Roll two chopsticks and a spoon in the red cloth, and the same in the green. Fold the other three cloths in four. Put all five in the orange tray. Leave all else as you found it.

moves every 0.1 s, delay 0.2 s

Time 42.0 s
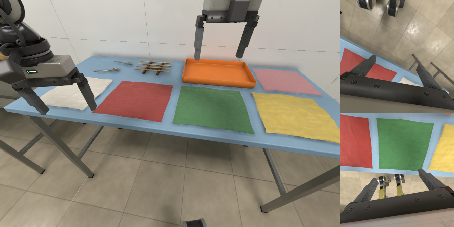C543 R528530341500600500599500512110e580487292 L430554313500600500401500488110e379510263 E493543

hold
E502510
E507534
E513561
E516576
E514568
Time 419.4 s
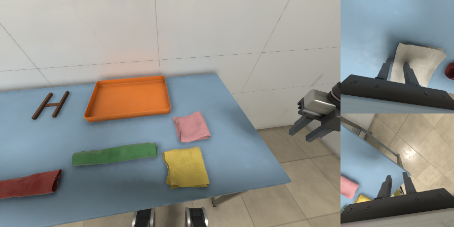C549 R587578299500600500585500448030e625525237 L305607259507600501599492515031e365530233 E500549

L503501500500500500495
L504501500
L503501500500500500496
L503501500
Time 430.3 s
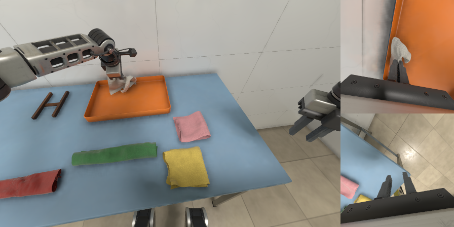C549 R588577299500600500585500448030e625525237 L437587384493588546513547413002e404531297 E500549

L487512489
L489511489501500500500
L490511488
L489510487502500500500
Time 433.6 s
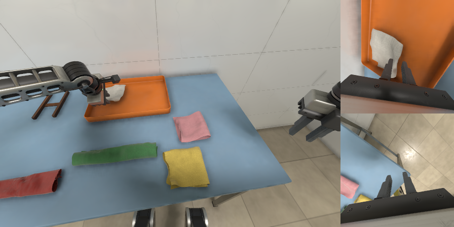C549 R588578299500600500585500448030e625525237 L425597359493588547515547413024e383533280 E500549

L516475490491493496500
L512481493494495497500
L506490497
L503497499499499499503
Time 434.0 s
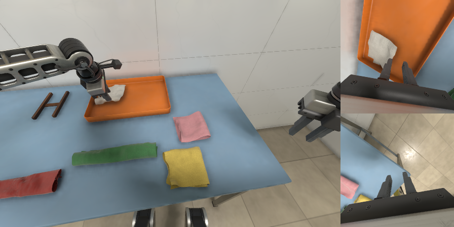C549 R588578299500600500585500448030e625525237 L432586353495594533528533410028e385529283 E500549

L501500500500500500500
hold
hold
hold
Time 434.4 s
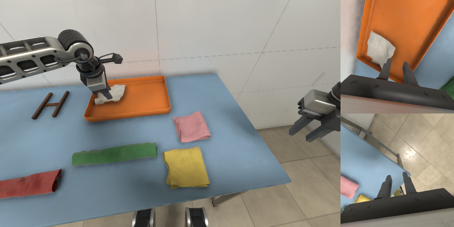C549 R588578299500600500585500448030e625525237 L433583352495595530531530410031e386528284 E500549

L509501498499500502500
L521503495497500505500
L533505493496500507500
L540505491495500509503
L543505490494500510500
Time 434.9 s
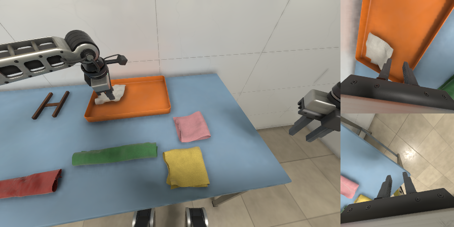C549 R588578299500600500585500448030e625525237 L439584351491596528529529409031e392528289 E500549

L544506490494499510500
L544506490495499510500
L544506490495500510500
L544506490494500509500
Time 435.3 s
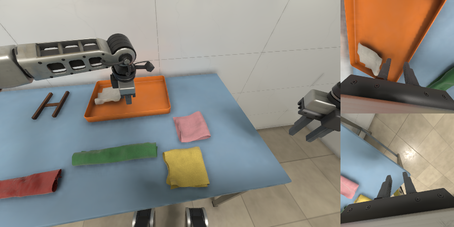C549 R588578299500600500585500448030e625525237 L455586347479596520526526407034e406528298 E500549

L542506490494500509503
L533504492496500507500
L523503495497500505500
L511502498
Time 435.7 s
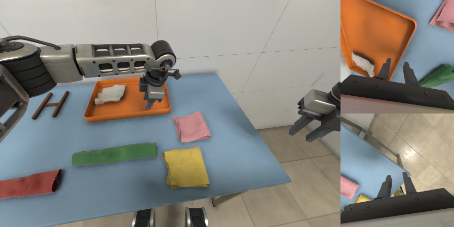C549 R588578299500600500585500448030e625525237 L476589342464592512523521405037e432530306 E500549

L504501499
hold
L500500500500500500500
hold
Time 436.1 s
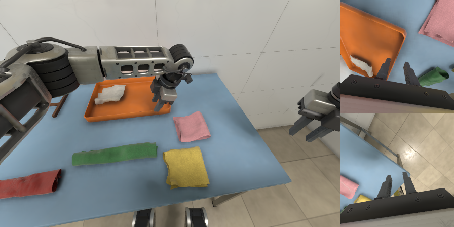C549 R587578299500600500585500448030e625525237 L480590341461591510522520405037e437530306 E500549

hold
hold
L505499499501497499500
L512497498502492497500
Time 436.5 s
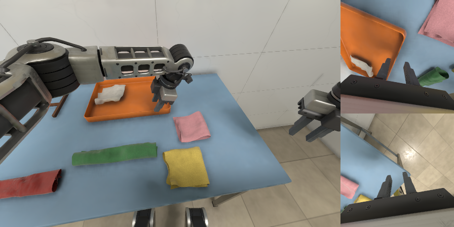C549 R588578299500600500585500448030e625525237 L480590341461591510522520405037e437530306 E500549

L518496496502488496500
L521497495503486495503
L523497494504485494500
L523497494504485494500
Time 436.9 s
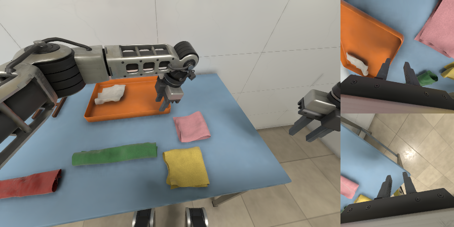C549 R588578299500600500585500448030e625525237 L486589340463593507535521409037e440530306 E500549

L522498495503485494500
L522499495503484494500
L521499495503484494500
L521499495504485494503
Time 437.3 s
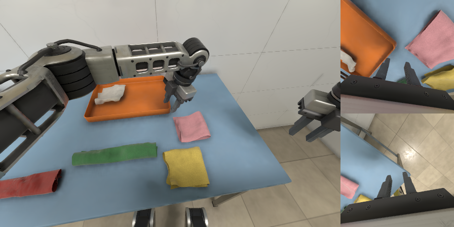C549 R588578299500600500585500448030e625525237 L496588338471595505557522421040e445531306 E500549

L520500495504485495500
L520500495503485495500
L520500495503484494500
L518500495503484494500
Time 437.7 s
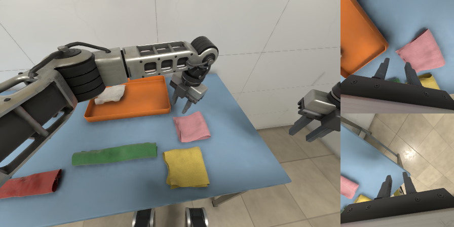C549 R588578299500600500585500448030e625525237 L504587335477597504575520437043e450532305 E500549

L518500495502484495500
L519501495501484496503
L519502495501484497500
L518503495501484497500
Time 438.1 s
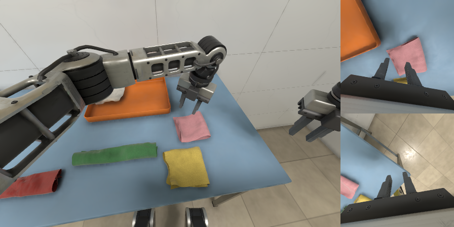C549 R588578299500600500585500448030e625525237 L513587333484599503589515458043e454534305 E500549

L517504496500484496500
L516505496500484496500
L515506496501484496500
L514507496501484496500
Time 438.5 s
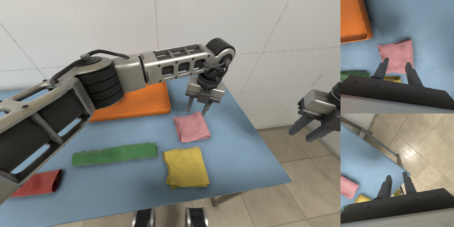C549 R588578299500600500585500448030e625525237 L520589331489599500598511481046e459535303 E500549

L513509496501484496500
L511512497501485497500
L508514498501489498500
L505514498500493499500
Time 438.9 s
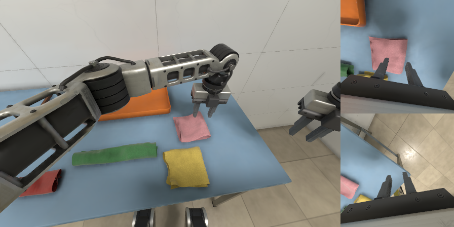C549 R588578299500600500585500448030e625525237 L527593329495600499600505508046e463538302 E500549

L502508499500496500500
hold
hold
L499504500
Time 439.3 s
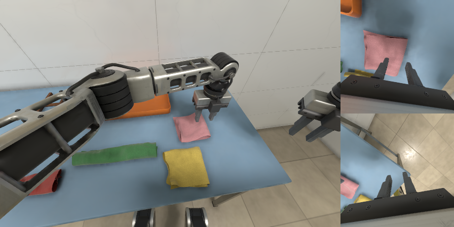C549 R588578299500600500585500448030e625525237 L528597329496600499599504515046e464540301 E500549

L499508499
L499511498
L499512499
L500512500
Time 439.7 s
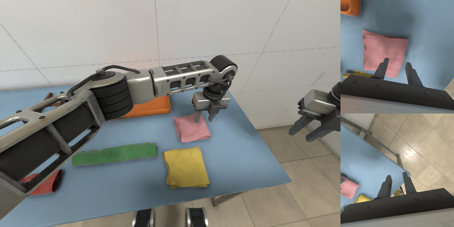C549 R588578299500600500585500448030e625525237 L528599329496600499599504515046e464541301 E500549

L500511500
L500510499
L500508500
L500506500
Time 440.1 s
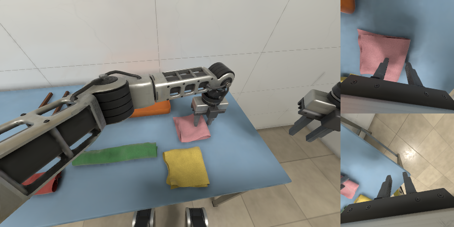C549 R588578299500600500585500448030e625525237 L528604328496600499599504515046e464543300 E500549

hold
L500501500
hold
hold
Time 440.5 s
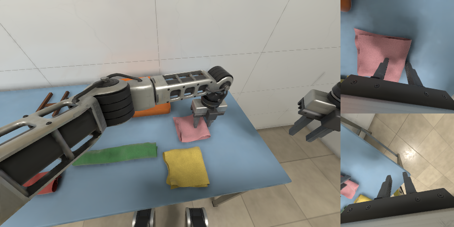C549 R588578299500600500585500448030e625525237 L528606328496600499599504515046e464545300 E500549

hold
L500501500
L500502500
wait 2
L500501500
hold
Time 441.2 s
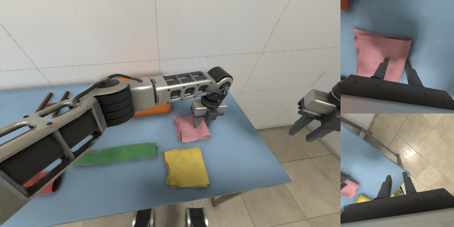C549 R588578299500600500585500448030e625525237 L528607328496600499599504515046e464545300 E500549

L500501500
hold
L500502500
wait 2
L499501500500500500496
L498501500
L497502500500500500494
L497501499
L497502499500500500495
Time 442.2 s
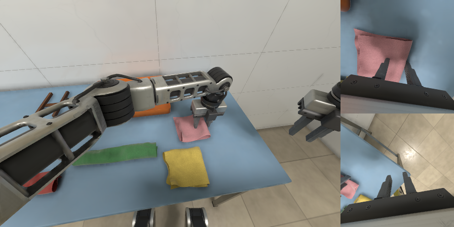C549 R588578299500600500585500448030e625525237 L527607328496600499599504514042e464545300 E500549

L497502500
L497502500500500500496
L497502500
L497502500500500500496
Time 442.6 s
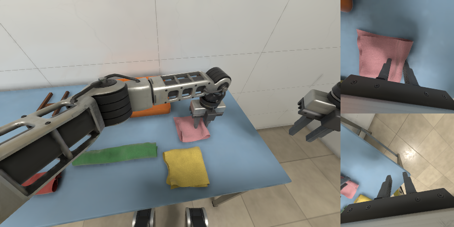C549 R588578299500600500585500448030e625525237 L526607328496600499599504514032e462545300 E500549

L497502500
L497502500500500500495
L497502500
L497502500
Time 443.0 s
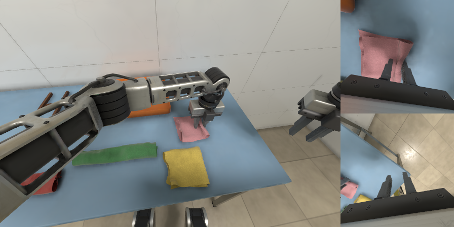C549 R588578299500600500585500448030e625525237 L525607328496600500599504514024e461545300 E500549

hold
hold
hold
L499502500500500500496
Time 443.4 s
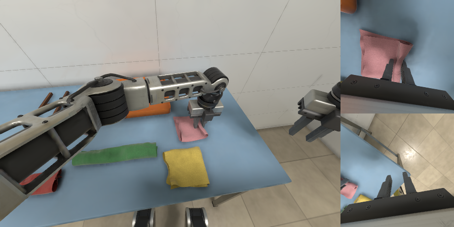C549 R588578299500600500585500448030e625525237 L525607328496600500599504514020e460545301 E500549

L498501499
L497501499500500500494
L497501500
L497501500500500500495
L497501500
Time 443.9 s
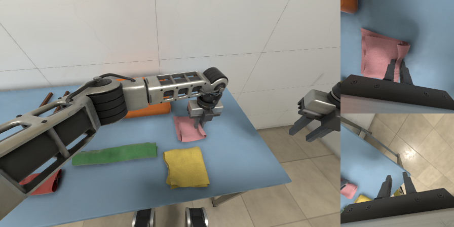C549 R588578299500600500585500448030e625525237 L524607328496600500599504514014e459545301 E500549

L497502500500500500494
L497501500
L497501500
hold
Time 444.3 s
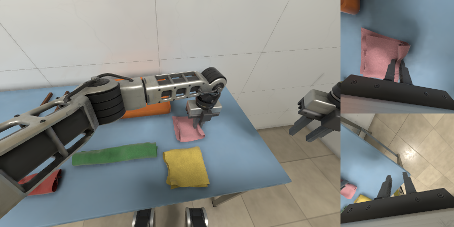C549 R588578299500600500585500448030e625525237 L523607328496600500599504514012e458546301 E500549

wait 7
L500500500
hold
L500499500
L500498500
L500497500
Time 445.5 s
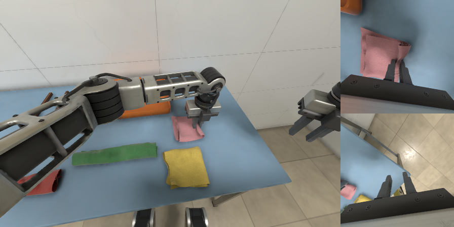C549 R588578299500600500585500448030e625525237 L522606328496600500599504514012e457546301 E500549

hold
L499498500
L499498500
L500498500
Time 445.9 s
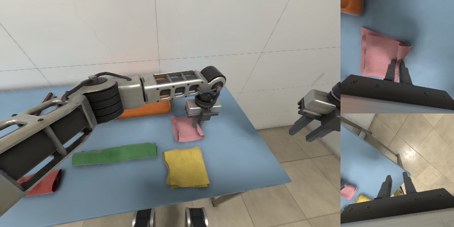C549 R588578299500600500585500448030e625525237 L522605328496600500599504514012e457545302 E500549

L500498500
hold
hold
hold
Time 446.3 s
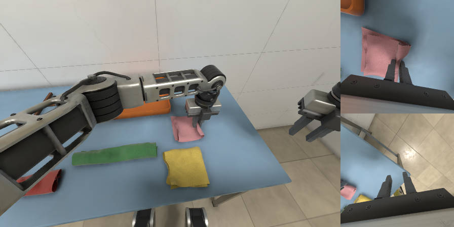C549 R588578299500600500585500448030e625525237 L522605328496600500599504514012e457545302 E500549

L499496500
L498491499499500501500
L497485499
L497480500500500502500
L496477500500499502500
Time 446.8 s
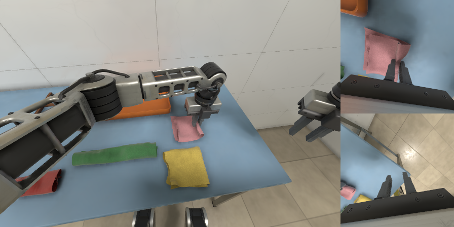C549 R588578299500600500585500448030e625525237 L521601327495600499599505514012e456543302 E500549

L495475500
L493471501499501501500
L492467501500503500500
L491466502500503499500
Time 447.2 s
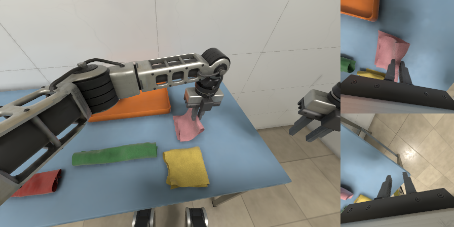C549 R588578299500600500585500448030e625525237 L519590328493600499599507514012e455537304 E500549

L490467503500504499500
L489473505500507499500
L488479507500510499500
L486484510501514500500
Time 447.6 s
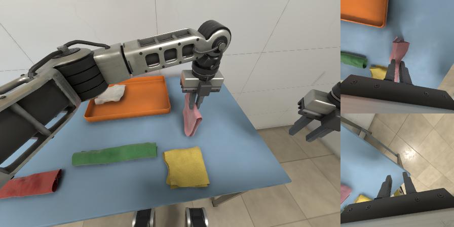C549 R588578299500600500585500448030e625525237 L515577329495600499599505509012e451532305 E500549

L485486513502516500500
L483488515502517499500
L482489517502517499500
L481491519502517499500
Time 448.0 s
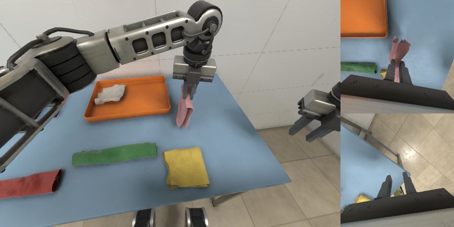C549 R588578299500600500585500448030e625525237 L509571333495600502599505488012e446528306 E500549

L481493520502517500500
L482496519502517500500
L482498519502516500500
L482499519503516502500
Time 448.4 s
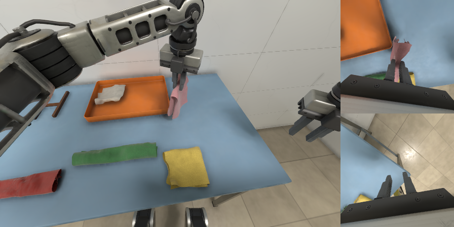C549 R588578299500600500585500448030e625525237 L501567341497600506593505463012e440525306 E500549

L483500519504516503500
L483500518504516504500
L483500519504516504500
L483500520505516503500
